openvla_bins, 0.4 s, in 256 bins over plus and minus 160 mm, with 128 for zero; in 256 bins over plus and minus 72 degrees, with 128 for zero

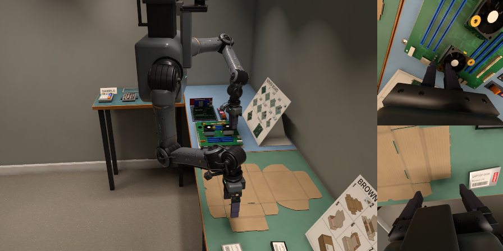R 159 298 1187, 1 90 44, 13 44 -89, 94. L 255 0 1813, 2 90 45, -44 -39 81, 23. Base. Camera 897, -1 -90 -45

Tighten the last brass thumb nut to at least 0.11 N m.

128 128 128 128 128 128 255 128 128 128 127 69 98 62 128 128 128
